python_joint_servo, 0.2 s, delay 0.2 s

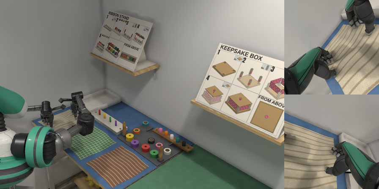R joints 99 30 -79 59 78 -57 4, 749 -161 22, -4 0 -100, 91 41 -3, 54, tips 15 13 125, 21 81 126, 4 81 126, -12 82 122, -27 84 110. L joints 103 9 -91 80 49 -92 97, 624 -36 15, 0 0 -100, -91 -42 0, 28, tips 15 -25 124, 21 -68 125, 4 -69 125, -12 -69 122, -28 -71 109. Torso joints 113. Base. Camera -1042 -759 1165, 88 7 -47, 8 -100 1
right.servo_j([1.730, 0.531, -1.374, 1.029, 1.368, -0.987, 0.070])
right.gripper.move(0.054)
right.move_thumb(0.015, 0.013, 0.125)
right.move_index(0.021, 0.081, 0.126)
right.move_middle(0.004, 0.081, 0.126)
right.move_ring(-0.012, 0.082, 0.122)
right.move_little(-0.027, 0.084, 0.110)
left.servo_j([1.802, 0.151, -1.586, 1.397, 0.848, -1.598, 1.685])
left.gripper.move(0.028)
left.move_thumb(0.015, -0.025, 0.124)
left.move_index(0.021, -0.068, 0.125)
left.move_middle(0.004, -0.069, 0.125)
left.move_ring(-0.012, -0.069, 0.122)
left.move_little(-0.028, -0.071, 0.109)
torso.move(0.113)
base.move(0.000, 0.000, 0.000)

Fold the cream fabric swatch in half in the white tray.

right.servo_j([1.716, 0.522, -1.374, 1.016, 1.363, -0.974, 0.065])
right.gripper.move(0.053)
right.move_thumb(0.015, 0.012, 0.125)
right.move_ring(-0.012, 0.081, 0.122)
right.move_little(-0.027, 0.083, 0.109)
left.servo_j([1.802, 0.151, -1.587, 1.395, 0.848, -1.597, 1.684])
left.move_thumb(0.015, -0.026, 0.125)
left.move_index(0.021, -0.068, 0.126)
left.move_ring(-0.012, -0.068, 0.122)
